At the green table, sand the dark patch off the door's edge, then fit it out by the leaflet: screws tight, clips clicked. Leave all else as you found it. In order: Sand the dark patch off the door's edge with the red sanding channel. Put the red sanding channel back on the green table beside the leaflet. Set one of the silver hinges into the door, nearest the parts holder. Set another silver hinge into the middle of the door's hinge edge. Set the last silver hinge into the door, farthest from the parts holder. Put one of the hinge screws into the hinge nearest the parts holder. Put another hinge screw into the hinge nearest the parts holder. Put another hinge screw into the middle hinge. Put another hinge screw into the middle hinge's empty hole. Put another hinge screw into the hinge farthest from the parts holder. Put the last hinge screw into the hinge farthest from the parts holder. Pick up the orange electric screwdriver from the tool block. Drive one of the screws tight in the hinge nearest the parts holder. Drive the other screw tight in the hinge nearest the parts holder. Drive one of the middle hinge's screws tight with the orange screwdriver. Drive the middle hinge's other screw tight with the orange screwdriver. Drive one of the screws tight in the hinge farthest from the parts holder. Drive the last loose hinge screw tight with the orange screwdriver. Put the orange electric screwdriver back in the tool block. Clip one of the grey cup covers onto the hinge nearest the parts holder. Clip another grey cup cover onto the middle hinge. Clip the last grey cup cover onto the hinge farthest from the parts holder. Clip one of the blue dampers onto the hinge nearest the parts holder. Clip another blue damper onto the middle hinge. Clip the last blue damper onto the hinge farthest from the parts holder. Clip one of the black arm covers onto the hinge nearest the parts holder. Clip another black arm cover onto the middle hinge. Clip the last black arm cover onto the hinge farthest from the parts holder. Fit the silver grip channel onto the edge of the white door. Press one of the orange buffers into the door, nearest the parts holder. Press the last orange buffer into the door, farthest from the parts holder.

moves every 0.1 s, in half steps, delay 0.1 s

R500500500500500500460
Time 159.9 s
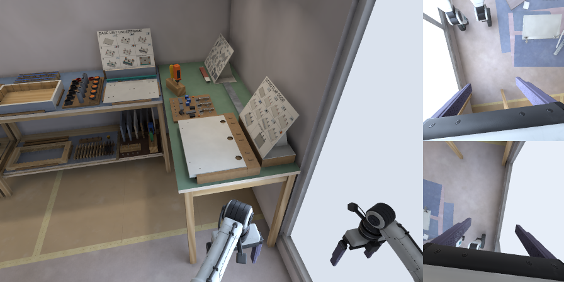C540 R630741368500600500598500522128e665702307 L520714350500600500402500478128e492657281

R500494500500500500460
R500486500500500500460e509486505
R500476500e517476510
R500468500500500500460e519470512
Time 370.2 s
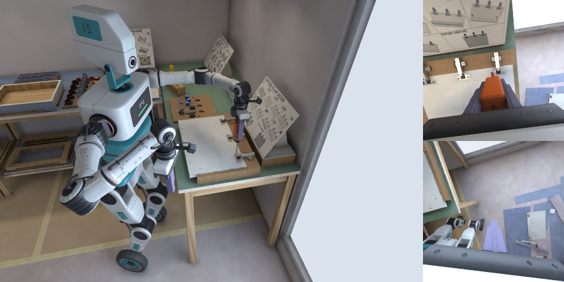C540 R467692406500600500481500402000e410658371 L537717516500600500522500402042e491663574

R502502500
hold
hold
hold
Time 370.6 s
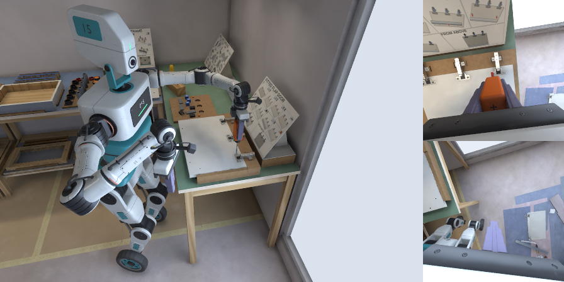C540 R467693406500600500481500402000e410658371 L537717516500600500522500402042e491663574

hold
hold
hold
hold
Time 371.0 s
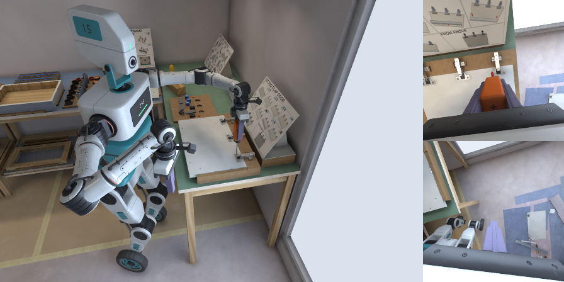C540 R467693406500600500481500402000e409658371 L537717516500600500522500402042e491663574

hold
hold
hold
hold
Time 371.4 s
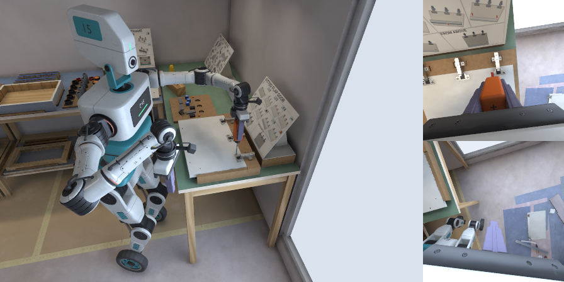C540 R467693406500600500481500402000e409658371 L537718516500600500522500403042e491663574

hold
hold
hold
hold
hold
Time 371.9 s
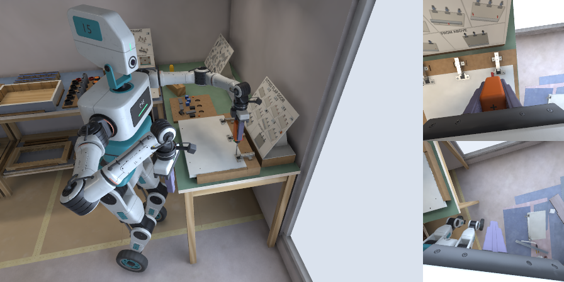C540 R467693406500600500481500402000e410658371 L537718516500600499524499403042e491663574

hold
hold
L502504500502502500500
L502500500502498500500
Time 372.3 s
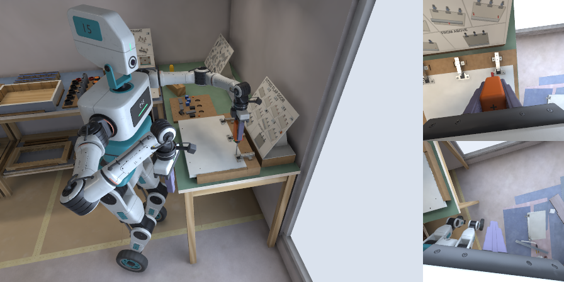C540 R467693406500600500481500402000e409658371 L537718516500600500524500403042e491663574

L500496500
L500492500
L500488502
L500486502
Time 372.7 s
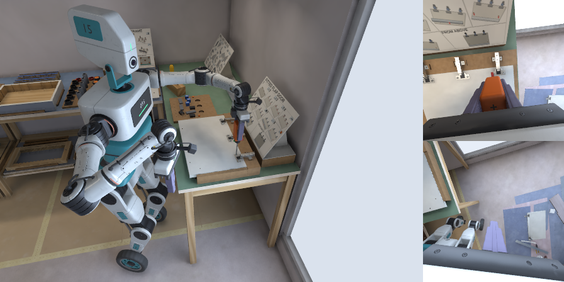C540 R467693406500600500481500402000e410658371 L538717516500600500525500403042e491663574

L500490500
hold
hold
hold
L499482494
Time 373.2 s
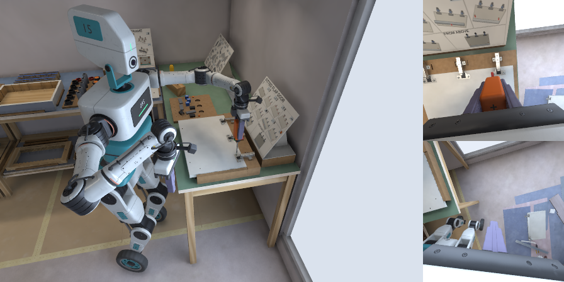C540 R467693406500600500481500402000e410658371 L538716516500600500525500403042e491662574

L502468484
L508476461500504500500
L512492444500506500500
L511504453
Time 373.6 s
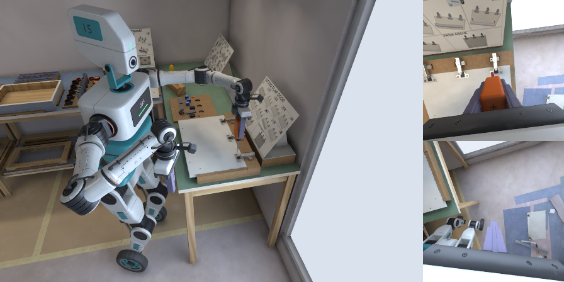C540 R467693406500600500481500402000e410658371 L539712510499600500523500403042e492659564

L507506471500502498500
L503504488
hold
hold
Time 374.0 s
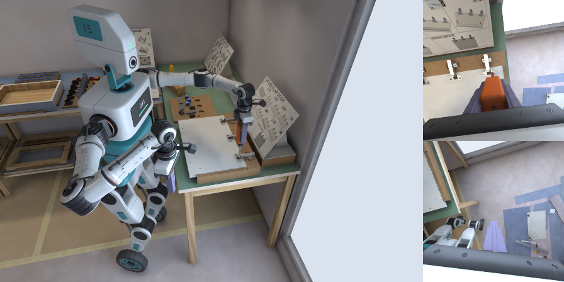C540 R467693406500600500481500402000e410658371 L540713505500600500522500402042e491659560

hold
L500504498
L502512498
L500514498
L500512498
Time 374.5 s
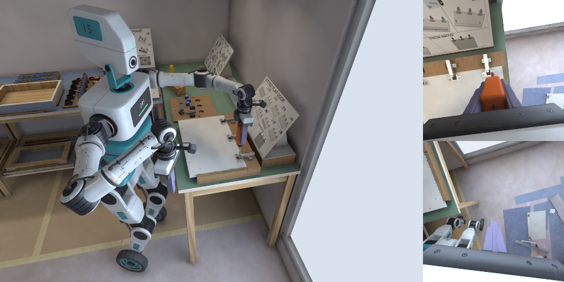C540 R467693406500600500481500402000e410658371 L540715504500600500522500402042e491661560

L500508500
L502510500
L502514500
L502516500
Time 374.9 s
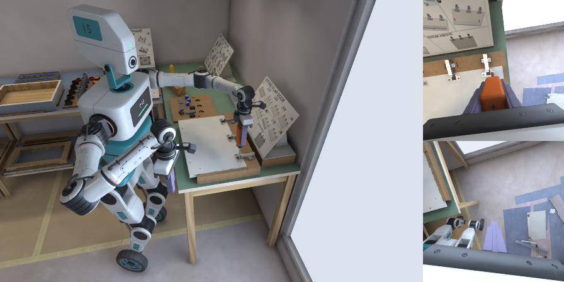C540 R467692406500600500481500402000e409658371 L540716504500600500522500402042e491661560

L502518500
L502520500
hold
hold
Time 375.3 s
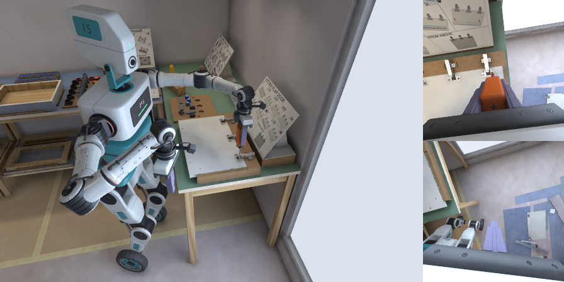C540 R467693406500600500481500402000e409658371 L540716504500600501522500402042e491661560

hold
L502520500
hold
hold
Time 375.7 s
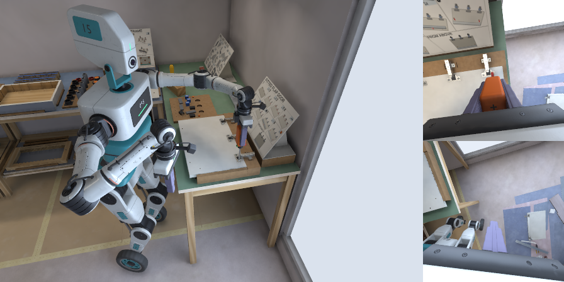C540 R467693406500600500481500402000e409658371 L540716504500600501522500402042e491661560

L502520500
hold
hold
L502518500498500500500
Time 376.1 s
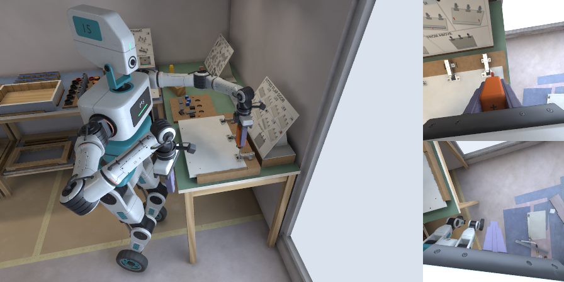C540 R467692406500600500481500402000e409658371 L540717504500600501522501402042e491661560

L502518500
L502518500
hold
hold
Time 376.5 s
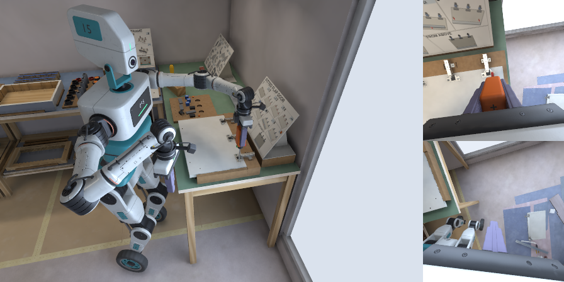C540 R467692406500600500481500402000e409658371 L540717504500600500522500402042e491662560

hold
hold
hold
hold
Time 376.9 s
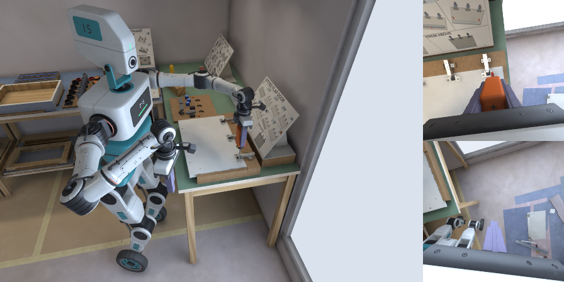C540 R467693406500600500481500402000e409658371 L540717504500600500522500402042e491662560

hold
hold
hold
hold
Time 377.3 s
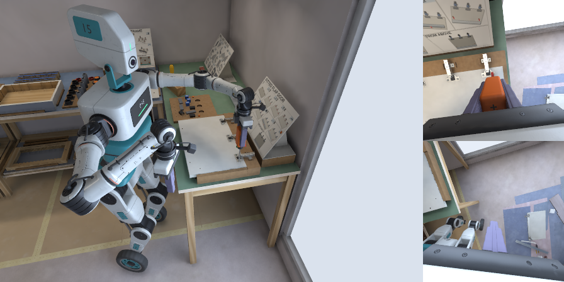C540 R467692406500600500481500402000e410658371 L540718504500600500522500403042e492662560

hold
hold
hold
hold
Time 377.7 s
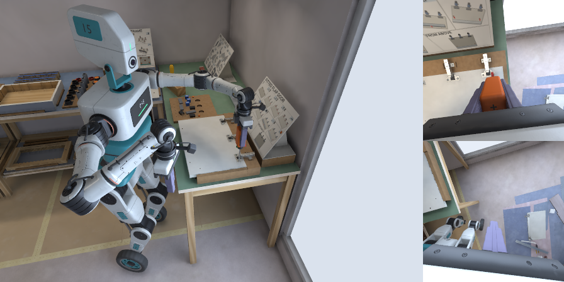C540 R467692406500600500481500402000e410658371 L540718504500600500524500403042e492662560

hold
hold
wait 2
L502506498500502500500
L502500498500498500500
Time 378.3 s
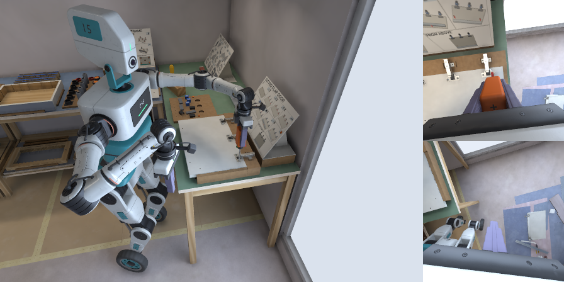C540 R467692406500600500481500402000e409658371 L540718504500600500524500403042e491662560

L502496500
L500494500
L500490500
L500486500
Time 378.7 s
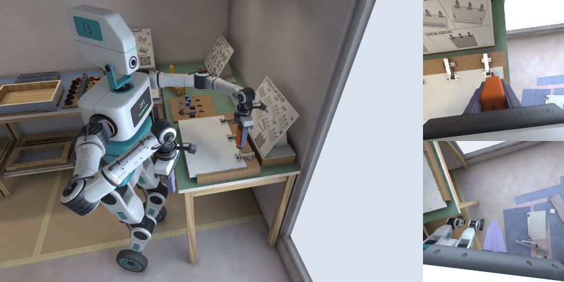C540 R467693406500600500481500402000e410658371 L540718504499600500525500403042e491662560

hold
hold
L500498500
hold
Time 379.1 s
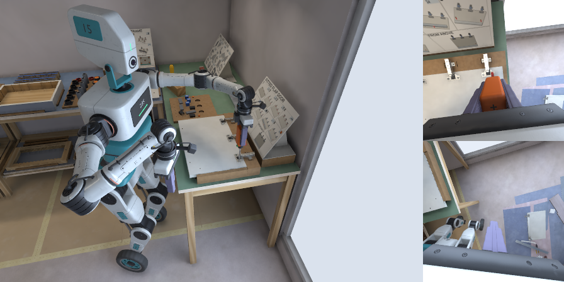C540 R467693406500600500481500402000e410658371 L540716504500600500524500403042e491661560

L500494500
L500476500
L498458502
L486448522
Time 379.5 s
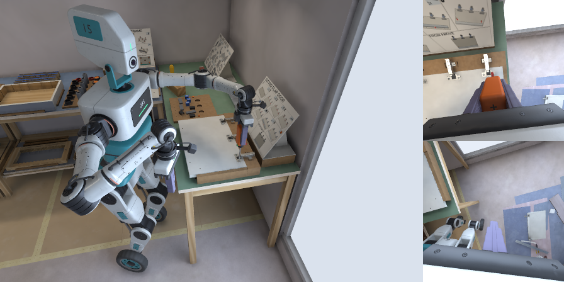C540 R467693406500600500481500402000e410658371 L540711505500600500525500403042e491658560

L475448547500498500500
L466466574500496500500e494480591
L457488589500496502500e484488612
L454498593500494502500e476492613
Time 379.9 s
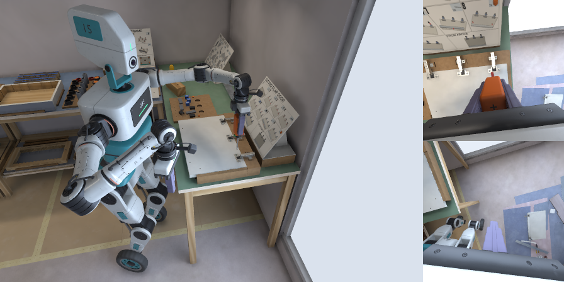C540 R467693406500600500481500402000e409657371 L534704516501600500526500404042e490655578

L452500594500494502500e467490608
L452500594500496502500e464496596
L452498594500496504500e458506593
L452498596500494504500e453508587
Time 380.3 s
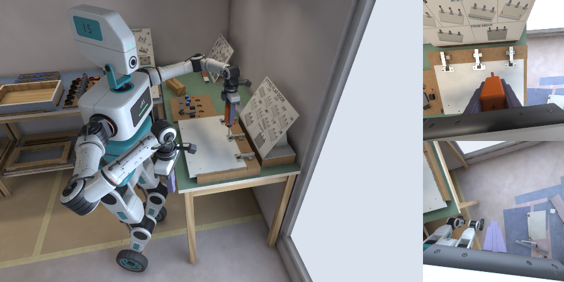C540 R467693406500600500481500402000e409658371 L523704540501600499530499405042e482654601

L452498596e447510584
L454500593500496502500e440506579
L454500593500494502500e435506573
L454498593
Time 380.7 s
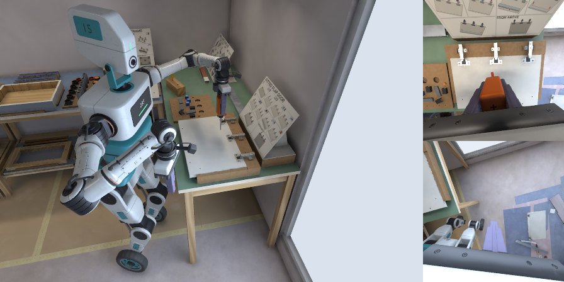C540 R467693406500600500481500402000e410658371 L514704558500600499533499406042e468656619

L452498594502496500500
L452500594502494502500
L454498593500496502500
L454498593500496502500
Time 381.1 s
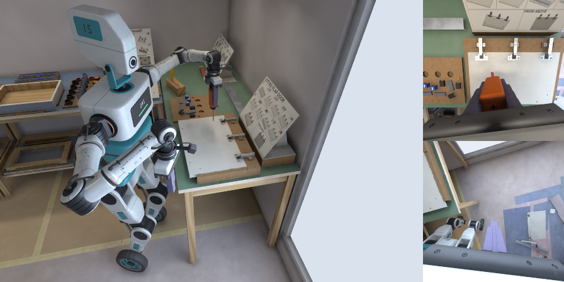C540 R467693406500600500481500402000e409658371 L503704579500600500537500407042e451659633

L454500593502494500500
L453500591
L453500591500496502500
L454500593500494502500
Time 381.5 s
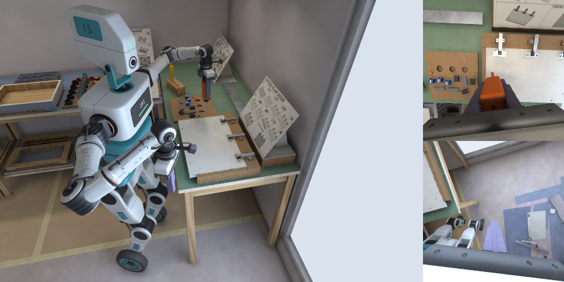C540 R467693406500600500481500402000e409658371 L493705600500600500540500408042e431662640

L454500593
L453500591502496500500
L453500591500494500500
Re500502500 L453502591500494502500e430490499
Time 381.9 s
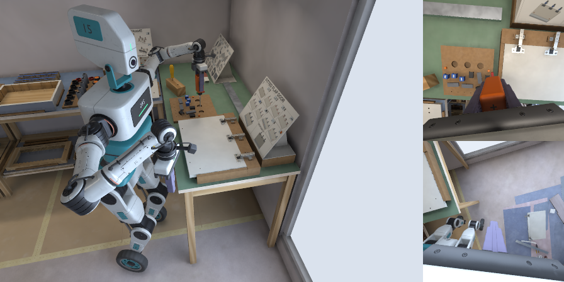C540 R467693406500600500481500402000e409658371 L483705621500600499543499410042e413665642

L455502591e429470493
L455502591502496500500e435462491
L454502593502494500500e438454486
L454502593e450452485
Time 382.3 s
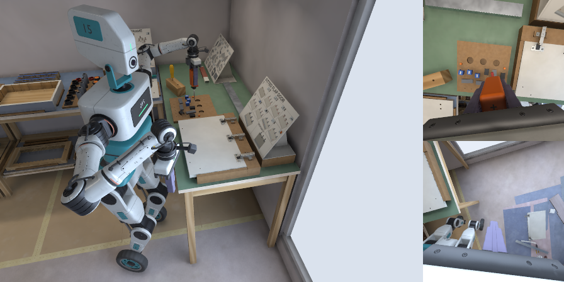C540 R467692406500600500481500402000e410658371 L472706642500600499547499411042e399656640

L453500591502496500500e464468488
L455500591502494500500e477488492
L454502593500494500500
L454504593500496500500
